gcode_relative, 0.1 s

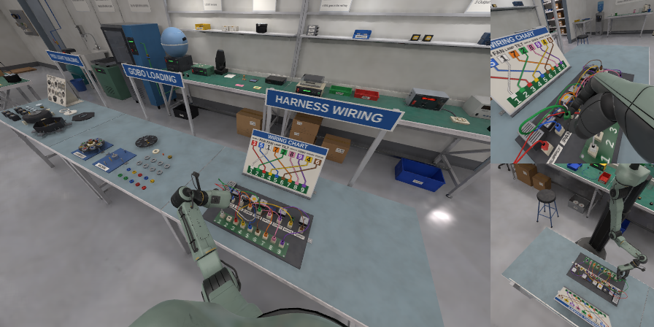R 404 526 946, 53 40 -75, 57 -82 -4, 2, tips 18 41 148, 22 70 150, 8 54 76, -14 52 68. Base. Head 46 42. Camera 88 60 1660, 52 53 -67, 72 -70 0

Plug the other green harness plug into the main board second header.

G91 G1 X-6.9 Y5.2 Z0.4 A0.2 B-0.7 C-2.1 S0.0
